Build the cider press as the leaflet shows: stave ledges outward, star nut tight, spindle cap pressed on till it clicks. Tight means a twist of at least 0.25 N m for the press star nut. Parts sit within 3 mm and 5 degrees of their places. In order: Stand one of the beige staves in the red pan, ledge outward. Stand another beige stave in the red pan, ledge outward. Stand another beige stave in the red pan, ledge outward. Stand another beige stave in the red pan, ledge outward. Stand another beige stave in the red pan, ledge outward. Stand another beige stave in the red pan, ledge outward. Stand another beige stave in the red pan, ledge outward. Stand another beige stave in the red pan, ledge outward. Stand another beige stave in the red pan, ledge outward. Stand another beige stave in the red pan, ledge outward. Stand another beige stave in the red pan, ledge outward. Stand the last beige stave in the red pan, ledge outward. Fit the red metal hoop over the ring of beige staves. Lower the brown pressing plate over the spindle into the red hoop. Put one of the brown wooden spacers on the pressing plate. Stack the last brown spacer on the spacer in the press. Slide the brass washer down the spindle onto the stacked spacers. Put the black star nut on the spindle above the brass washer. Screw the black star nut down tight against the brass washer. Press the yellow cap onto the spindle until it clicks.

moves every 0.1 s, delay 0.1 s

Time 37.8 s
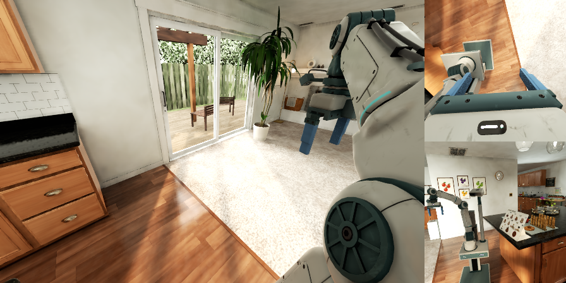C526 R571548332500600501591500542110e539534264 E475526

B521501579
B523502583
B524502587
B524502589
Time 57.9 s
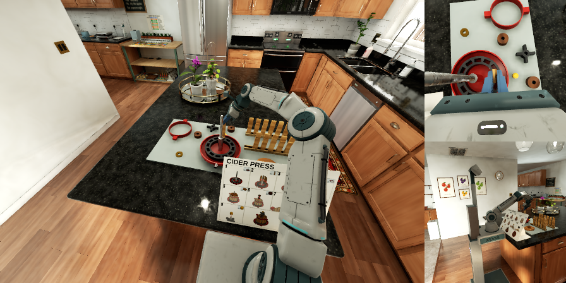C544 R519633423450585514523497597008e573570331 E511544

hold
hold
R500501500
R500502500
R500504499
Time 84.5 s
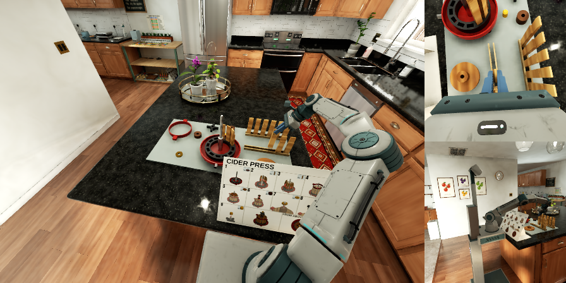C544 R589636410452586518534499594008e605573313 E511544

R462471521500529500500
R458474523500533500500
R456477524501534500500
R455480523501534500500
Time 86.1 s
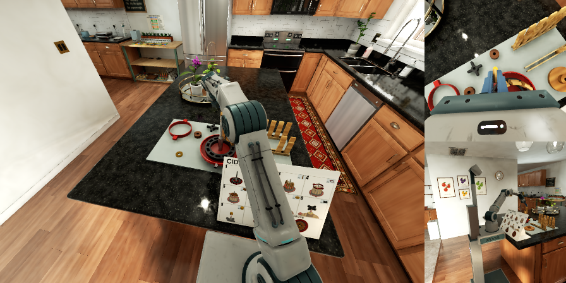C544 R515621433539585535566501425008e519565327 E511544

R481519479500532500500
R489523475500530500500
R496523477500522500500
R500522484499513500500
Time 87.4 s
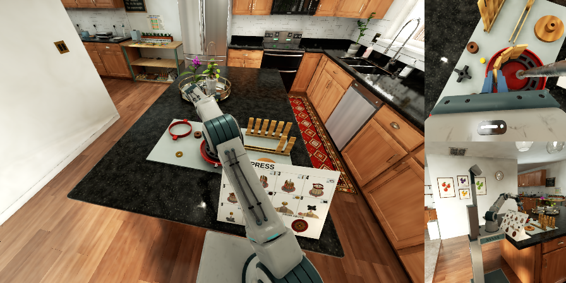C544 R511633423549585517530502405008e509574329 E511544

R500506500
R500505500
R500505500
R500506500
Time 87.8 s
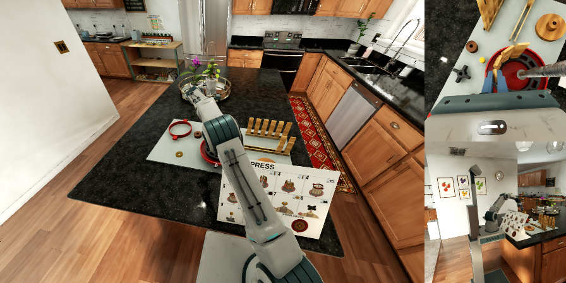C544 R511636423549585517530502405008e509575330 E511544

R500506500
R500506500
R500506500e503500501
R500505500
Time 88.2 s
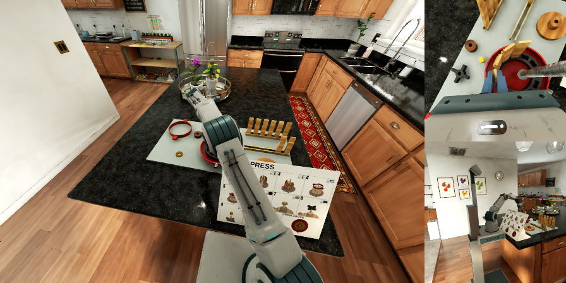C544 R511638423549585517530502405008e509575330 E511544

R500505500
R500505500
hold
R500501499
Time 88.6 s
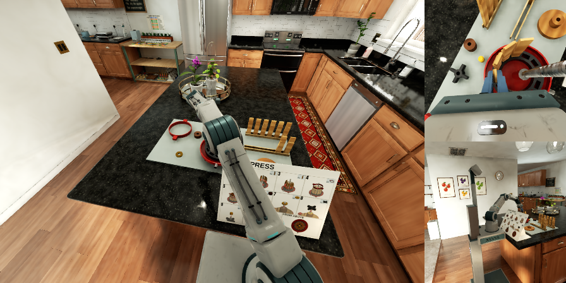C544 R511641423549585517530502405008e509576330 E511544

hold
hold
R500501500499500500514
R500501500499500500510
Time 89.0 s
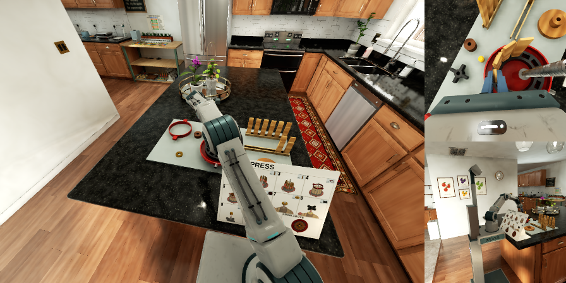C544 R511641423549585518530502405008e509576330 E511544

hold
hold
R501497500
R500489500
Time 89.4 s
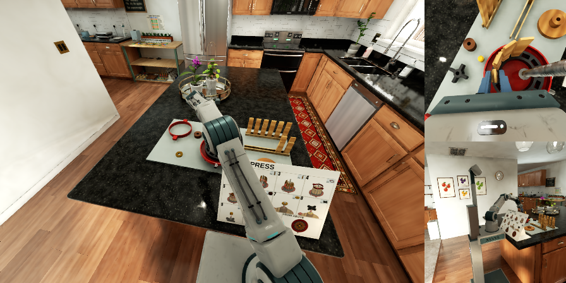C544 R511641423549585517530502405018e509576330 E511544

R500479500500499500516
R501468500501498500500
R503460499500496500500
R508450498500490500500
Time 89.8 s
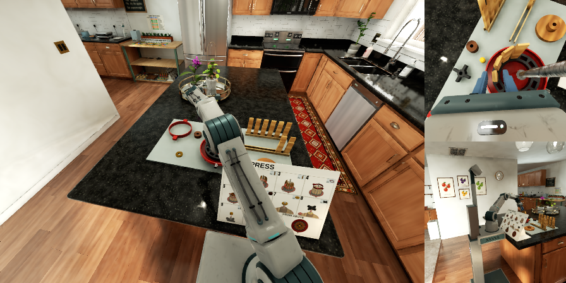C544 R511631423549585519532502405034e511571328 E511544

R514445496500483500500
R521447492500476500500
R527454488500472500500
R534462484500469500500
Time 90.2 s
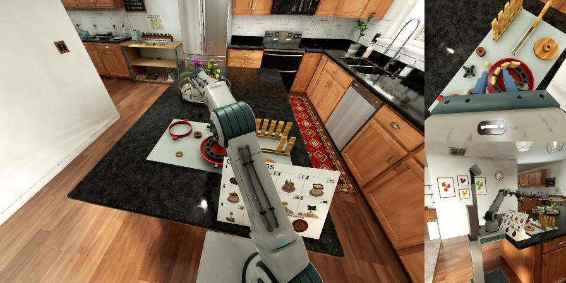C544 R518609420542585531558502418034e520551315 E511544

R539469480500467500500
R542478479500467499500
R543484479500467499500
R544491480499467500500
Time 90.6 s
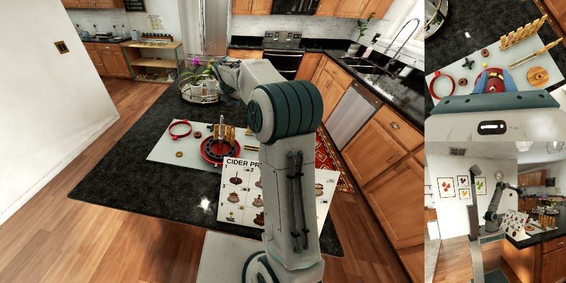C544 R537596411521585549592501460034e538534296 E511544

R546496481499467500500
R547502485500467499500
R546506488500468499500
R545511491499468499500
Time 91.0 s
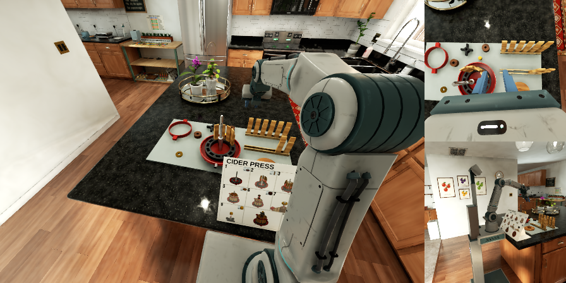C544 R555596404500585553600500501034e552530287 E511544

R546516492499467499500
R547520495500466500500
R546524497500466500500
R545528500500466500500
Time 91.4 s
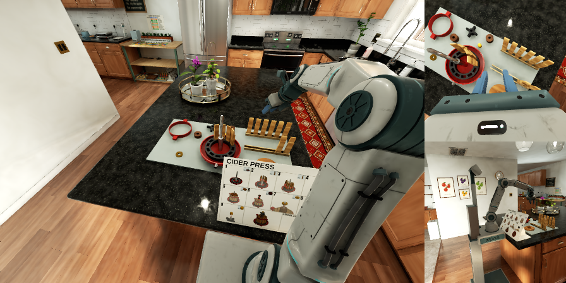C544 R574603401476585546588499548034e569535293 E511544

R544532501500466499500
R544537503500466499500
R543542504500467500500
R537547505500471500500
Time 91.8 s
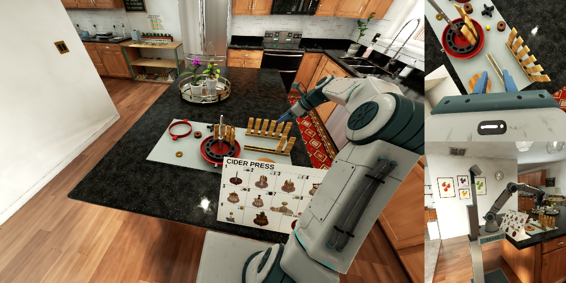C544 R593618402458586529553498585034e590553307 E511544

R530549504500476499500
R519543503500484499500
R510534502500491500500
R504520500
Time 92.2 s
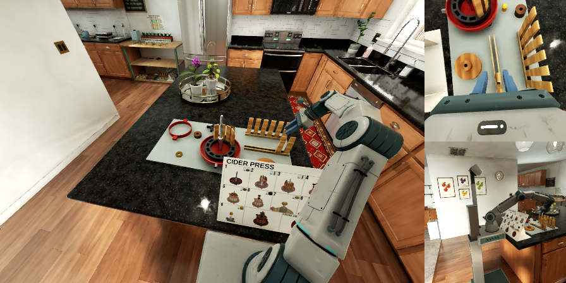C544 R605637403451586514525499597034e598571317 E511544

hold
hold
hold
R499507503
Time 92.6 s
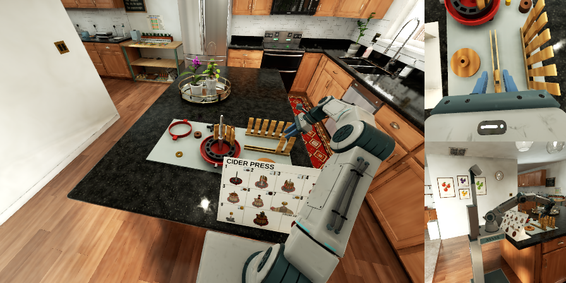C544 R605640403451586513523499597034e599572317 E511544

R498515504500499500500
R498517503
R500513501
R500510499
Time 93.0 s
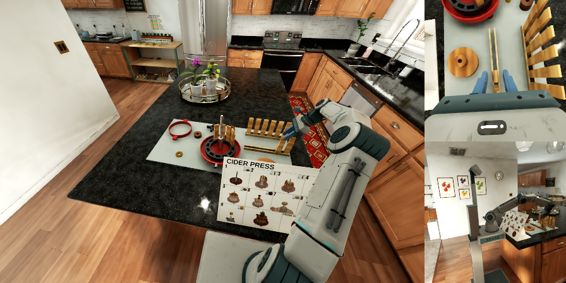C544 R605646404451586513522499597034e600575319 E511544

R500508500
R500505501
R500502500
hold
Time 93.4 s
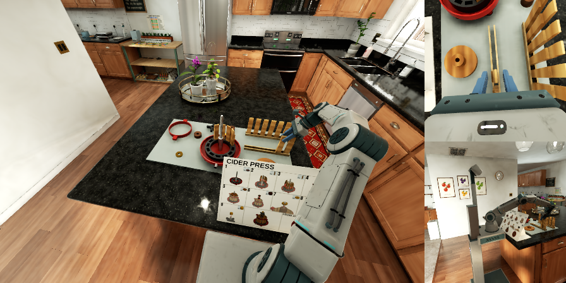C544 R605649405451586512522499597034e600576319 E511544

hold
R500500500500500499466
hold
R500500500500500500500
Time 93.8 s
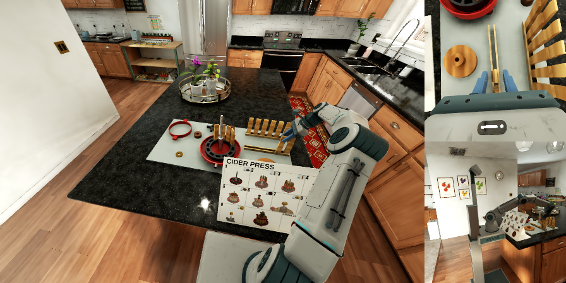C544 R605649404451586513522498597008e600576319 E511544

R500500500
hold
hold
R500490500
R499479500
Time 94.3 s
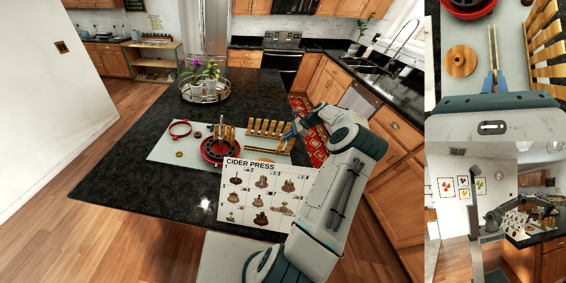C544 R605649404451586512522499597008e600575319 E511544

R496473499500502500500
R491473498500505500500
R479471495500510500500
R465468491500516500500
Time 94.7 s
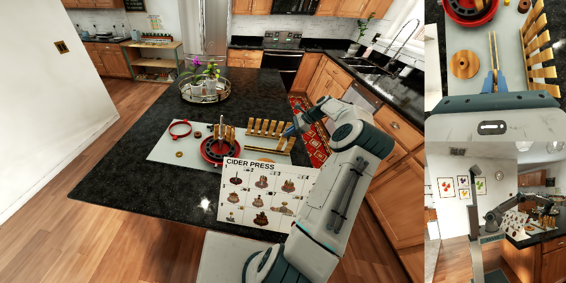C544 R602637404452586515528499596008e596566314 E511544

R454468488500522500500
R448470486500525500500
R445474486500526500500
R443476487500526500500
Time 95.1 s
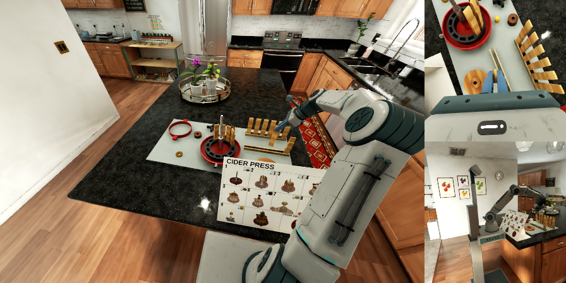C544 R582624399459586531558498582008e580543300 E511544

R442478487500526501500
R441480488500526501500
R441483490500527500500
R441485492500527500500
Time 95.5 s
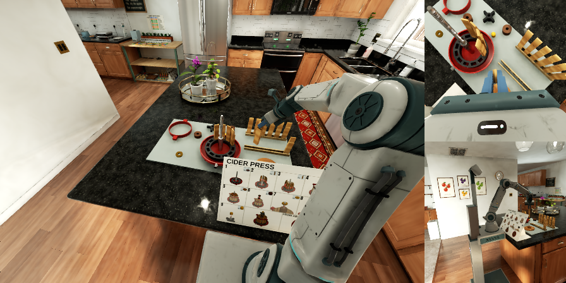C544 R557615394474586545585498553008e559531286 E511544

R445488494500525500500
R450492497500523501500
R453495500500523501500
R454499503500524501500
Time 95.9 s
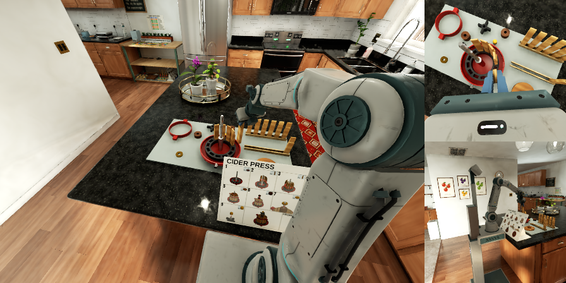C544 R534611392491585551598499519008e546528281 E511544

R454501505500524501500
R454505511500526500500
R455510518500529500500
R461517526500530500500
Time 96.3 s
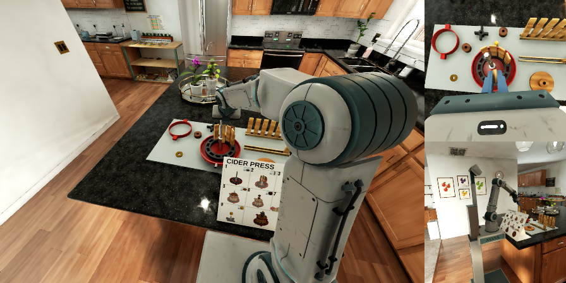C544 R511613397512586550597500477008e533532290 E511544

R471521532501529500500
R483527537501527501500
R491533540501524501500
R497534534500518500500
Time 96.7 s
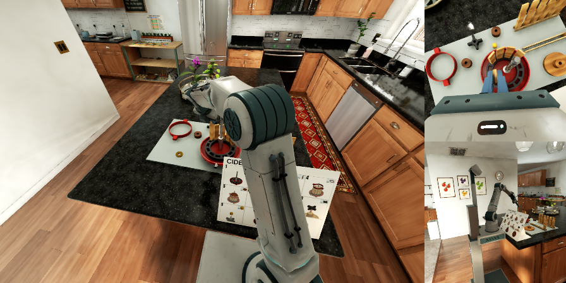C544 R503624412531586542580500440008e517548310 E511544

R500530522500511500500
R501518509501505500500
R501506502
hold
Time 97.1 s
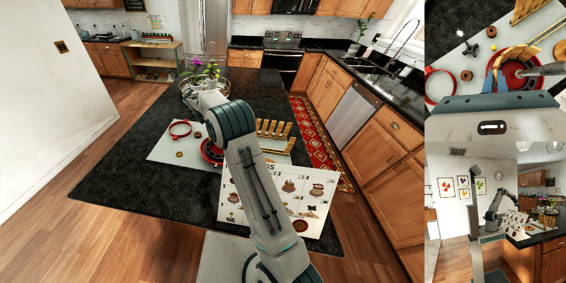C544 R502633418535585538574500432008e512557317 E511544

hold
hold
hold
R500500500500500501500
R501501500
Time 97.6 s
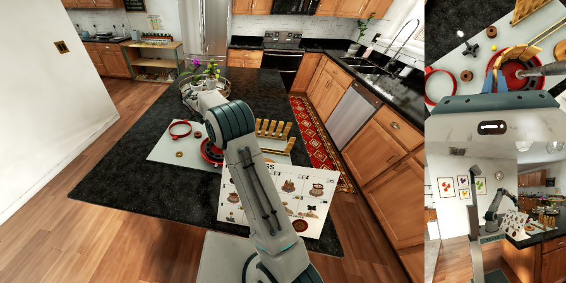C544 R503633418535585539574500432008e513557317 E511544

R501502500500500501500
R500504499
R500505499
R500505500
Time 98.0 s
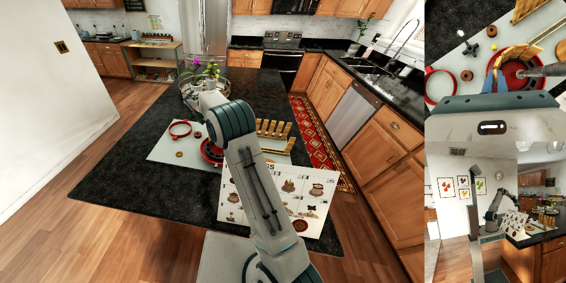C544 R503634418534586539574501432008e513557317 E511544

R500505500
R500506500
R500508500
R500500501
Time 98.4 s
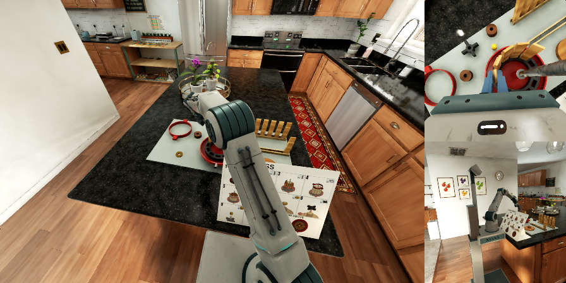C544 R503635418534586539574502432008e512557318 E511544

hold
hold
hold
hold
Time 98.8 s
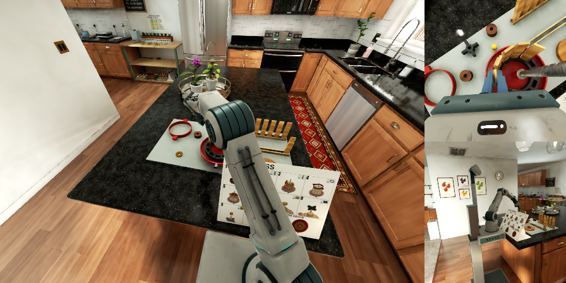C544 R503635418534586539574501432008e513557318 E511544

hold
R500495499
R500491499
R500492500
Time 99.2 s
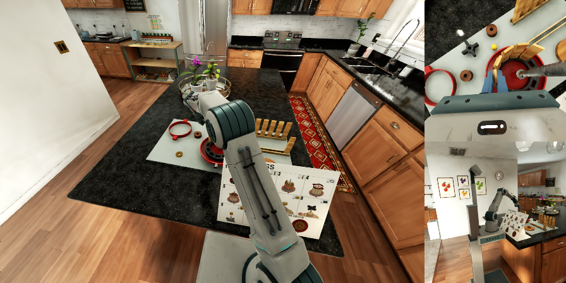C544 R503633418534586539574501433008e513556317 E511544

R501497500
hold
hold
hold
R500501500501500500500
